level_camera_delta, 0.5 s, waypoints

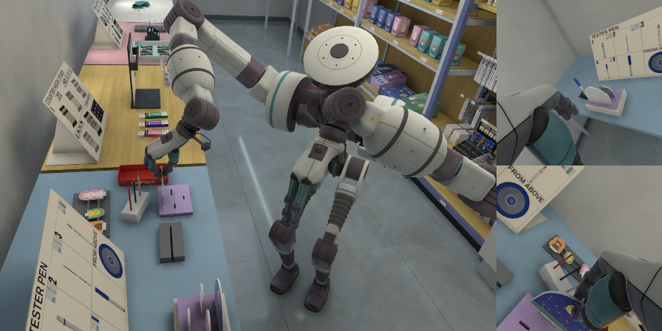R -226 752 1077, -10 97 23, -96 -3 -28, 0, tips 21 49 153, 29 69 154, 6 68 154. L 176 597 760, 0 100 0, 50 0 87, 119, tips 22 14 152, 30 -130 154, 6 -130 154. Base. Camera 887, 4 55 84, 100 -8 0

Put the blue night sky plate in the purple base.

R499503501500500501501t501508497i500494498m500497499 L500500500
